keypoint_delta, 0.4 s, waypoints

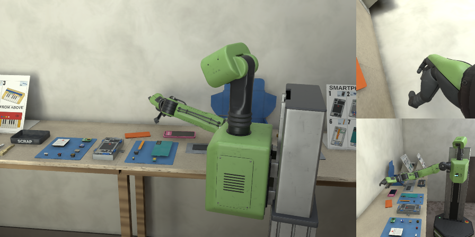R -102 555 1707, 4 64 77, -62 -59 52, 38, tips 15 10 114, 15 83 115, 6 44 75, -10 40 66. Base. Camera 675, 0 34 94, 100 0 0

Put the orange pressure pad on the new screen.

R486496524486538439517553461t500500499m500500500r500500501 B500500500
